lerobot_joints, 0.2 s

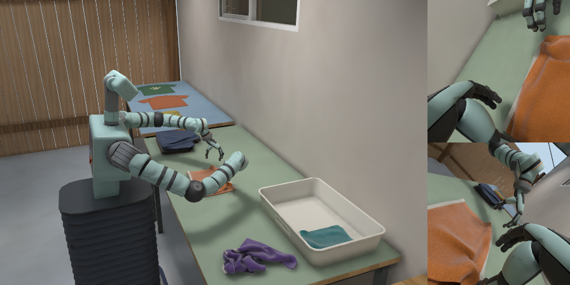R joints 56 37 -32 73 121 -79 -36, 574 -94 92, 4 30 -95, 12 94 31, 58, tips 13 4 105, 18 75 105, 3 75 105. L joints 72 46 -59 90 85 -81 57, 579 116 93, -15 6 -99, -90 40 16, 61, tips 12 -2 104, 18 -77 105, 3 -76 105. Torso joints 226. Base. Camera -59 -1574 939, 33 86 -38, 93 -37 -3
{"right_j1.pos": 56.1, "right_j2.pos": 36.9, "right_j3.pos": -32.2, "right_j4.pos": 73.4, "right_j5.pos": 120.9, "right_j6.pos": -79.3, "right_j7.pos": -35.9, "right_grip.pos": 73, "right_thumb_x.pos": 12.7, "right_thumb_y.pos": 3.7, "right_thumb_z.pos": 104.5, "right_index_x.pos": 17.9, "right_index_y.pos": 74.8, "right_index_z.pos": 105.2, "right_middle_x.pos": 3.2, "right_middle_y.pos": 74.8, "right_middle_z.pos": 105.2, "left_j1.pos": 71.8, "left_j2.pos": 45.9, "left_j3.pos": -58.6, "left_j4.pos": 89.8, "left_j5.pos": 84.6, "left_j6.pos": -81.4, "left_j7.pos": 57.1, "left_grip.pos": 76, "left_thumb_x.pos": 12.2, "left_thumb_y.pos": -2.3, "left_thumb_z.pos": 104.5, "left_index_x.pos": 18.2, "left_index_y.pos": -76.7, "left_index_z.pos": 105.3, "left_middle_x.pos": 3.1, "left_middle_y.pos": -75.8, "left_middle_z.pos": 105.1, "t1.pos": 225.6, "forward.pos": 0.0, "left.pos": 0.0, "turn_left.pos": 0.0}

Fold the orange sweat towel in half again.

{"right_j1.pos": 53.7, "right_j2.pos": 41.0, "right_j3.pos": -32.8, "right_j4.pos": 82.0, "right_j5.pos": 119.3, "right_j6.pos": -78.1, "right_j7.pos": -30.1, "right_grip.pos": 73, "right_thumb_x.pos": 12.8, "right_thumb_y.pos": 3.4, "right_thumb_z.pos": 104.5, "right_index_x.pos": 17.5, "right_index_y.pos": 74.3, "right_index_z.pos": 104.6, "right_middle_x.pos": 3.3, "right_middle_y.pos": 74.2, "right_middle_z.pos": 105.3, "left_j1.pos": 73.3, "left_j2.pos": 43.6, "left_j3.pos": -57.6, "left_j4.pos": 87.6, "left_j5.pos": 86.5, "left_j6.pos": -80.2, "left_j7.pos": 49.2, "left_grip.pos": 76, "left_thumb_x.pos": 12.3, "left_thumb_y.pos": -2.2, "left_thumb_z.pos": 104.5, "left_index_x.pos": 18.2, "left_index_y.pos": -76.5, "left_index_z.pos": 105.4, "left_middle_x.pos": 3.1, "left_middle_y.pos": -76.0, "left_middle_z.pos": 105.1, "t1.pos": 225.6, "forward.pos": 0.0, "left.pos": -0.1, "turn_left.pos": 0.0}
